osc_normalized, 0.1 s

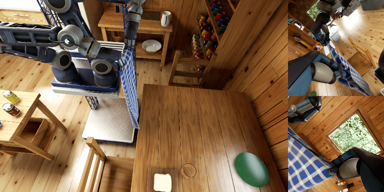R 392 302 663, 1 36 -93, 0 93 36, 0, tips 12 31 105, 19 43 106, 3 42 107, -11 39 102. L 234 303 658, 1 -16 -99, -100 -5 0, 0, tips 17 -31 104, 19 -44 106, 4 -42 107, -10 -39 103. Camera 866 434 1116, -59 -3 -81, -9 100 2

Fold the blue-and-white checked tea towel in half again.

[-0.002, -0.023, 0.000, -0.012, 0.002, 0.000, 1.00, 0.000, 0.000, 0.000, 0.000, 0.000, 0.000, 0.000, 0.000, 0.000, 0.000, 0.000, 0.000, -0.001, -0.020, -0.001, -0.014, -0.001, -0.001, 1.00, 0.000, 0.000, 0.000, -0.001, 0.006, -0.004, 0.002, 0.006, -0.002, 0.000, 0.000, 0.000]
